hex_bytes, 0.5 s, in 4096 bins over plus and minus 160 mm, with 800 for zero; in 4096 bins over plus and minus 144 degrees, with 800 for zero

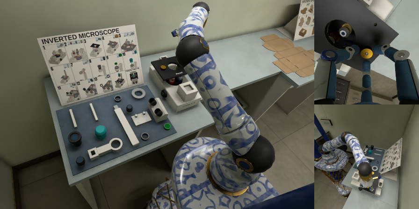R 226 600 776, 0 100 0, 86 0 51, 33, tips 0 -25 147, 21 12 147, -21 12 146. Base. Camera 754, 11 78 62, 99 -14 0

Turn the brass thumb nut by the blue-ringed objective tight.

8017FE8028047FC4AFC38800800800800800800800800800800800800
